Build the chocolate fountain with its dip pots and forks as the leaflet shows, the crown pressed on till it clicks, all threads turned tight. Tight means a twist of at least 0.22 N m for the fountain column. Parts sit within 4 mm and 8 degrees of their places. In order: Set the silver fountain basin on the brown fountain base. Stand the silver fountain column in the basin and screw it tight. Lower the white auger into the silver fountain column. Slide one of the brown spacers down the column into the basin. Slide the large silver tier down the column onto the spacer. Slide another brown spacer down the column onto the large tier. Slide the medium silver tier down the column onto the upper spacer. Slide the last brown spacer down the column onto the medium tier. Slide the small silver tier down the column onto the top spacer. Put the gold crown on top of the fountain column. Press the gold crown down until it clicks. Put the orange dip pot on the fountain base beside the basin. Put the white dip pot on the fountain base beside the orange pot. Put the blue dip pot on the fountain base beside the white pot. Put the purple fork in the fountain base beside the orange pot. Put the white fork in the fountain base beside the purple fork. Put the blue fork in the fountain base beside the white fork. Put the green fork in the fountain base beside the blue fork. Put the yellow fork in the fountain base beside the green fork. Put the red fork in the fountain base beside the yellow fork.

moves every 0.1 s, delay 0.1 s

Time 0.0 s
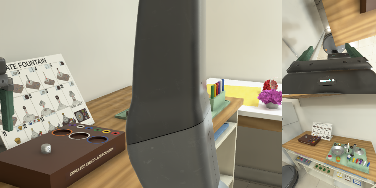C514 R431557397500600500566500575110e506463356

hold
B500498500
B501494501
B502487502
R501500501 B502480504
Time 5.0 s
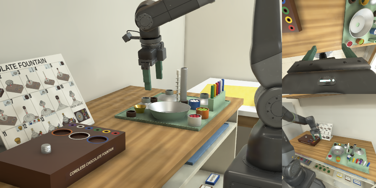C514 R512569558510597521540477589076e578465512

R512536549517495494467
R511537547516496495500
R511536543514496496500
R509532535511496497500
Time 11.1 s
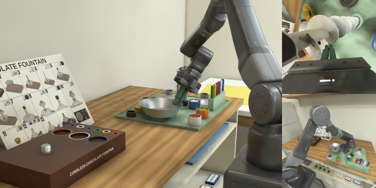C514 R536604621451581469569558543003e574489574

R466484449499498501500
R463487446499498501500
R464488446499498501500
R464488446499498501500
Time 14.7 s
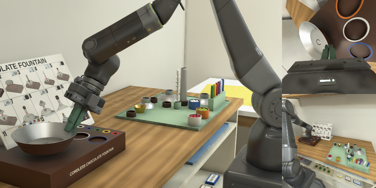C514 R449592502458581460562558553003e540479510

R502507500
R501503500
hold
hold
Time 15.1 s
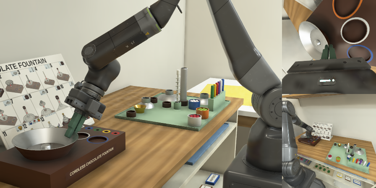C514 R449596502458581460562558553003e538481510

R501499500500500500522
hold
hold
hold
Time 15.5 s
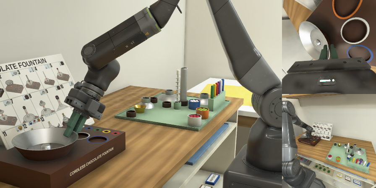C514 R449596502458581460562558553022e538481510

hold
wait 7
R505493503
R509486507500499500500
R516475517501496500500
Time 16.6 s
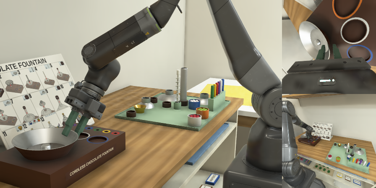C514 R449595502458581460562558553025e539480511

R523469527501493499500
R529471539502489498500
R532478547503486497500
R533483551504483497500
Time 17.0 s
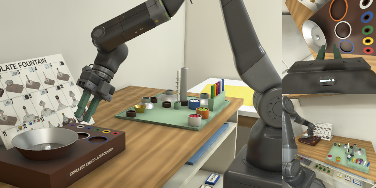C514 R459583514464583457557556560025e549475515

R534486552505480497504
R534488553505478497500
R534489554506477497509
R534490555507476498500
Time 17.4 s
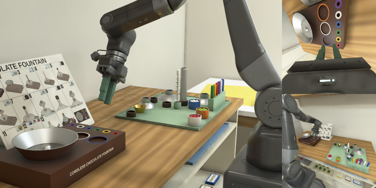C514 R474577536480587455539550577025e553474523

R534491554507475498509
R534492554507473499500
R533493555508472500506
R533493556508472500500
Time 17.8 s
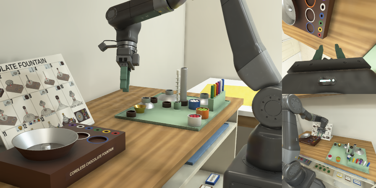C514 R489573559498591459508541591040e554475531

R533493555508472501503
R533493555508472502500
R533493555508472503500
R532494556507472503500
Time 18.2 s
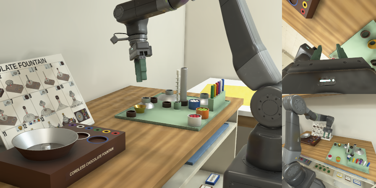C514 R503570583510595472469530590049e556476538

R532494556507472504500
R532495555506473505500
R532494555506474505500
R532495556505475505500
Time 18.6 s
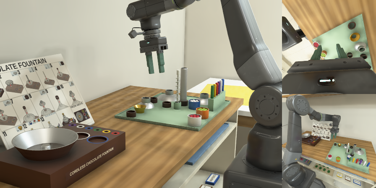C514 R518567607513598486434519572049e560476544

R531495556504475505500
R531495555504477506500
R531496554503479506500
R532497554502481505500
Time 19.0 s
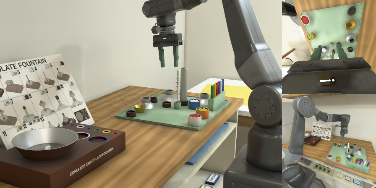C514 R532565631508600496411509544049e565479554

R530499552502483504500
R526500544502486503500
R521502535501490503500
R514504522501494502500
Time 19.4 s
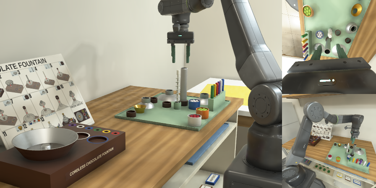C514 R545564654502600499402502520049e568485567

R508505511501497501500
R503503503
hold
hold
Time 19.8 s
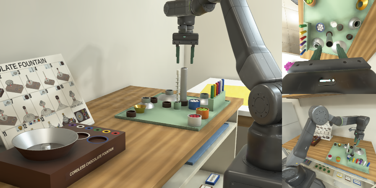C514 R550567661500600500401500514049e570489572

hold
R500499499
R500500499
R500506498
R500514498
R500522499
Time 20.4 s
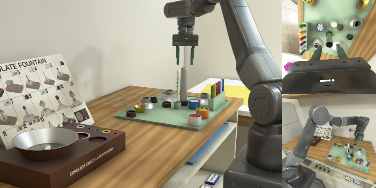C514 R549569661500600500401500514049e570489572

R500526499500499500500
R500522498
R500514498
R501506498
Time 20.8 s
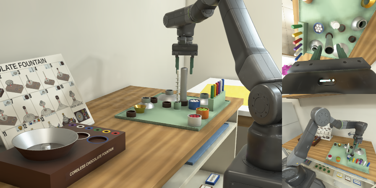C514 R549579661500600500401500514049e569491574

R501501499
hold
R500499499500500500470
hold
hold
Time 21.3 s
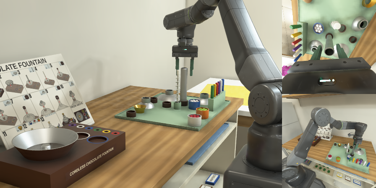C514 R549580661500600500401500514049e568492575

hold
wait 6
R500499498
R500499497
hold
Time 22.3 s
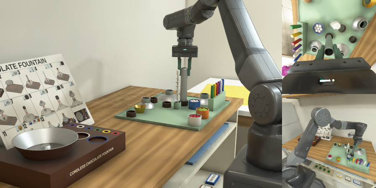C514 R549580661500600500401500514029e568492575

R500499498
hold
R500497499
R500491498
R499483498
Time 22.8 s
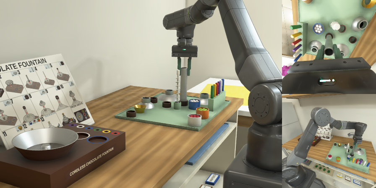C514 R549580660500600500401500514029e568491575

R493479497
R484478495500498500500
R467478489500495500500
R453479482501493500500
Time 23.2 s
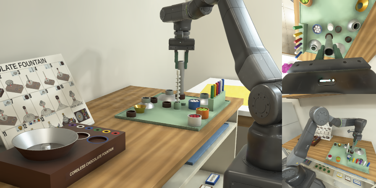C514 R544571659500600500401500511029e567490572

R446481476501491500500
R445483473500490500500
R446484470500489501500
R447486466500489501500
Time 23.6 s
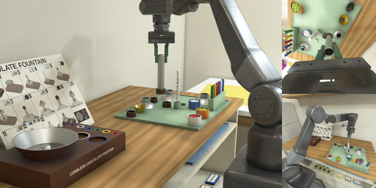C514 R523564651501600500400501500029e558489567

R448486463500488500500
R449487461500487500500
R451488459500486500500
R453488457500486500500
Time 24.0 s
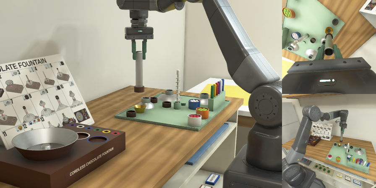C514 R496558634500600500402501478029e549489559

R455489455499486501500
R457489453499485501500
R459490451500485500500
R460491449500485500500
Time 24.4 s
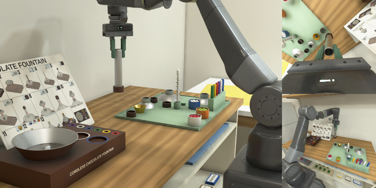C514 R476554615500600500410500457029e541489550

R463492447500484501500
R466493446500484501500
R468493445500484500500
R469493444500484500500
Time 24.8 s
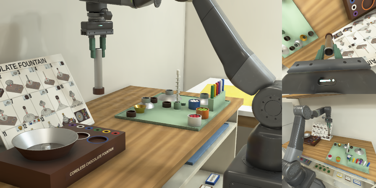C514 R459551592500600500422500437029e535488539

R471494442500485500500
R475495441499485500500
R478497440499485500500
R479497440500485501500
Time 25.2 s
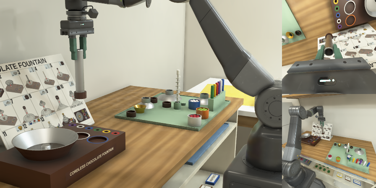C514 R446549567501600500439500420029e530489528

R482498438500486501500
R485499438499486500500
R488500437499487500500
R490502437500488500500
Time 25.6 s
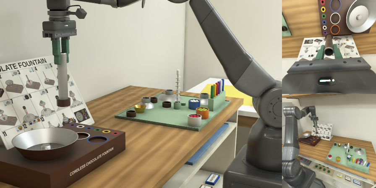C514 R437548540500600500458500409029e527489516

R494503436500488500500
R497505437500489500500
R501507438499490500500
R504510440499491500500
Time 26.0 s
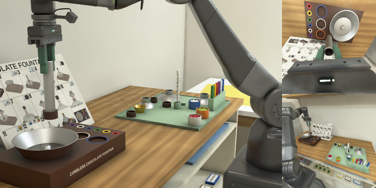C514 R434551511500600501475501403029e526490503

R507513449500492501500
R508516461500494501500
R506514477499497500500
R503511490499498500500
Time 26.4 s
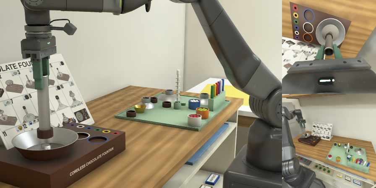C514 R435557491500600500485500401029e528489494

R502506498
R502501500500500500500
hold
hold
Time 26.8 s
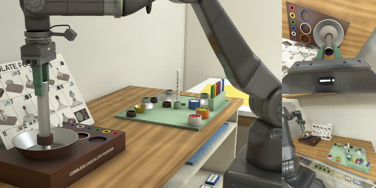C514 R436560489500600500486500401029e528489492

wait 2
R502499502
hold
R502498502
hold
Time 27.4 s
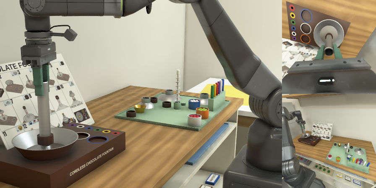C514 R436560490500600500486500401029e528489493

hold
R501503500
R500508500
R501509500
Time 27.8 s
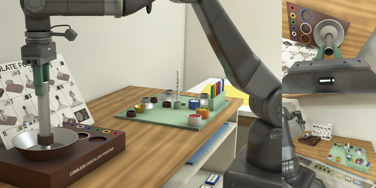C514 R436560490500600500486500401029e528489493

R501507501
R501503501500500500500
hold
hold
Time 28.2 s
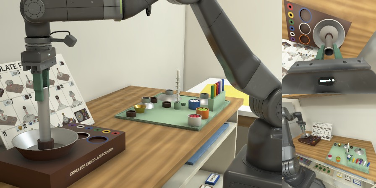C514 R436564490500600500486500401029e527490492

R502501500501522500500
R502501500501545500500
R501501500501553500500
R501501500501554500500
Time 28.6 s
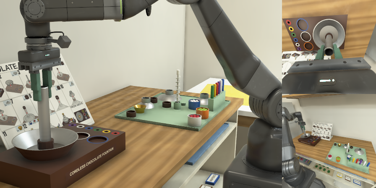C514 R436564490500600500455500411029e527490492

R501501500501554500500
R501501500501554500500
R501501500501554500500
R501501500501554500500
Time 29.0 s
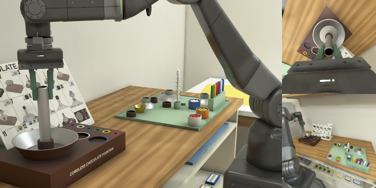C514 R436564490500600500402500480029e527490493

R501501499501554500500
R500501499500555500500
R500501499500555500500
R500501499500554500500
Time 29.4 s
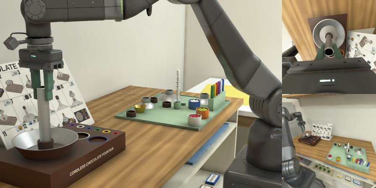C514 R436564490500600500418500558029e527490492

R500501500500554500500
R499501500500554500500
R499501500500554500500
R499501500501554500500
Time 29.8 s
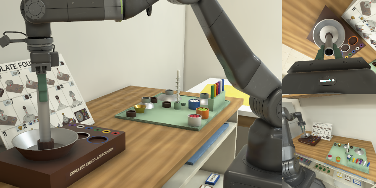C514 R436564490501600500475500597029e527490492

R499501500501554500500
R499501501501554500500
R499501501501555500500
R500501501501555500500
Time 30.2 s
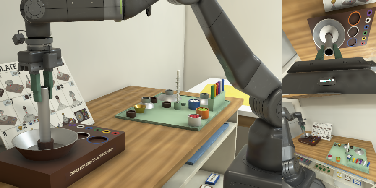C514 R436564490501600500561500579029e527490492

R500501501501554500500
R500501501501554500500
R500501501502554500500
R500501501502554500500
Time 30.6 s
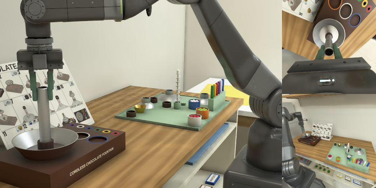C514 R436564489500600499599500510029e527490493

R500501501501554500500
R500501501501554500500
R501501501501554499500
R501501501501551499510
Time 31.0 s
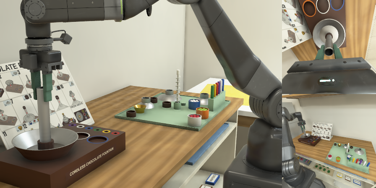C514 R436564490500600500576500435029e527490492

R501501501501532499500
R501501501501512499500
hold
R502498501500500500500
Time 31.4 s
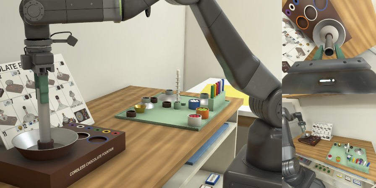C514 R435565490500600500546500411039e527490492

hold
hold
hold
R502499500500477500500
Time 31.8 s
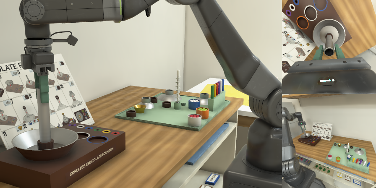C514 R435565490501600500546500411039e527490492

R502499500500454500500
R501499500500447500500
R501499501499446500500
R501499501499446500500
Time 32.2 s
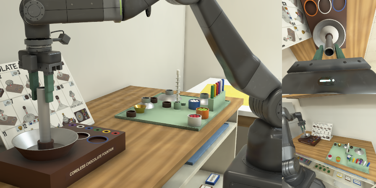C514 R435565490500600501590500456039e527490492

R502499501500446500500
R502499500500446500500
R501499500500446500500
R501499501500446500500
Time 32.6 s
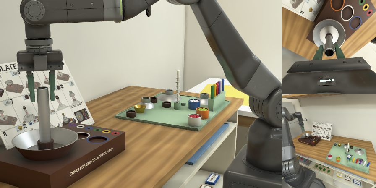C514 R436565490500600500593500536039e527490492

R502499501500446499500
R502499500500446499500
R501499500499446500500
R501499500499446500500
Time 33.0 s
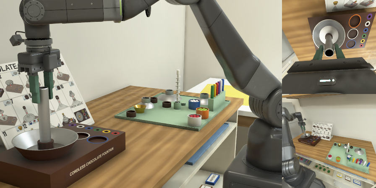C514 R436565490501600501537499593039e527490492

R502499501500446500500
R502499501500446500500
R501499501500445500500
R501499501500445500500
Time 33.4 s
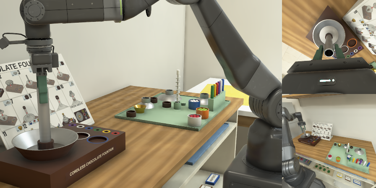C514 R436565490500600500458500591039e527490492

R501499500500446500500
R502499500499446499500
R502499500499446499500
R501499501500446500500
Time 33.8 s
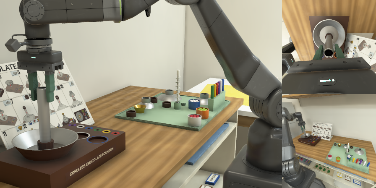C514 R436565490501600500405501530039e527490492

R501499500500446501500
R501499500499446500500
R502499501499446500500
R501499501500446500500
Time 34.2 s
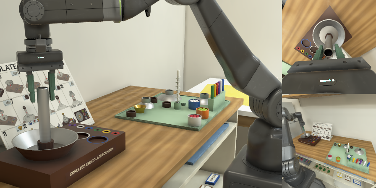C514 R436565490501600500413501451039e527490492

R502498500500446500500
R502499500500446500500
R501499501499450500500
R501499501499468500500
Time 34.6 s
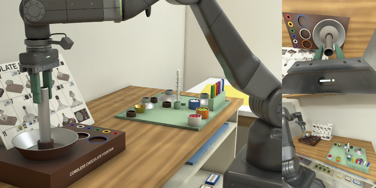C514 R436565490501600501466501406039e527490492

hold
hold
R502499500500500500481
hold
hold
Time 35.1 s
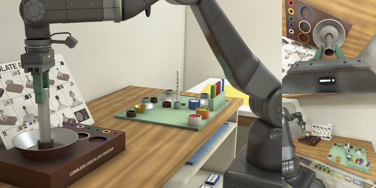C514 R436565490501600500494500400039e527490492

hold
hold
hold
R501499500500523500500
R501499500501546501500
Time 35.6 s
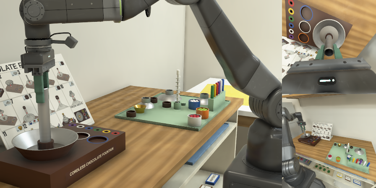C514 R436565490501600500494500400029e527490492

R501499500501554501500
R501499500501554500500
R501499500501554500500
R501499500501554500500
